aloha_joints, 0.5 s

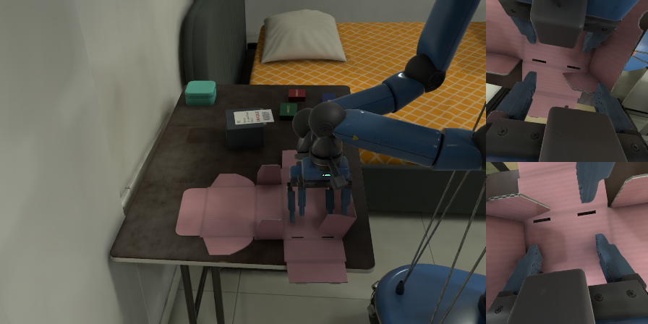R joints -9 10 73 35 -73 -79, 499 -21 20, 9 58 -81, 99 -15 0, 80. L joints -24 15 85 0 -101 -75, 488 33 90, 0 1 -100, -99 17 0, 84. Torso joints 716. Camera 763 884 828, -10 -82 -57, -99 15 -4
[-0.423, 0.270, 1.484, -0.008, -1.763, -1.316, 0.90, -0.163, 0.168, 1.273, 0.615, -1.283, -1.384, 0.85, 0.716]

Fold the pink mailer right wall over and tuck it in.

[-0.375, 0.531, 1.111, -0.007, -1.646, -1.361, 0.90, -0.172, 0.171, 1.228, 0.610, -1.243, -1.386, 0.85, 0.715]
